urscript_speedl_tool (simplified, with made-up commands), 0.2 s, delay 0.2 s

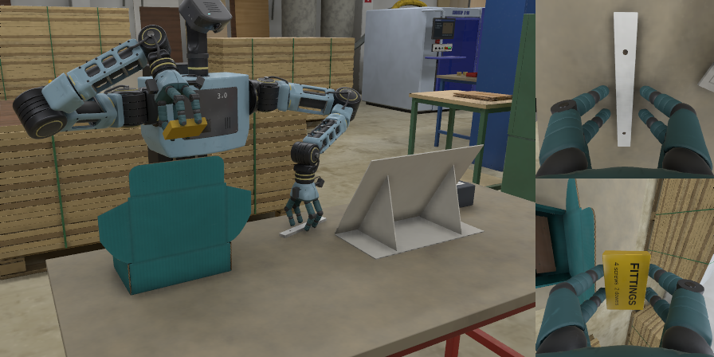R -185 202 1097, 35 79 -51, 48 -62 -62, 49, tips 19 -31 131, 19 34 131, -19 33 131, -19 -32 131. L 111 568 1456, 0 100 0, 72 0 -69, 39, tips 19 27 131, 19 -28 131, -19 -28 131, -19 28 131. Base. Camera 1388, 0 28 96, 100 0 0

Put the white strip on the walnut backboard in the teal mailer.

right: speedl(in_tool([-0.002, -0.001, -0.001, 0.00, 0.00, 0.00]), a=5)
right: rq_move(177)
right: set_thumb([0.000, 0.000, 0.000])
right: set_index([0.000, 0.000, 0.000])
right: set_middle([0.000, 0.000, 0.000])
right: set_ring([0.000, 0.000, 0.000])
left: speedl(in_tool([0.000, 0.000, 0.000, 0.00, 0.00, 0.00]), a=5)
left: rq_move(198)
left: set_thumb([0.000, -0.015, 0.000])
left: set_index([0.000, 0.011, 0.000])
left: set_middle([0.000, 0.013, 0.000])
left: set_ring([0.000, -0.014, 0.000])
set_base([0.000, 0.000, 0.00])
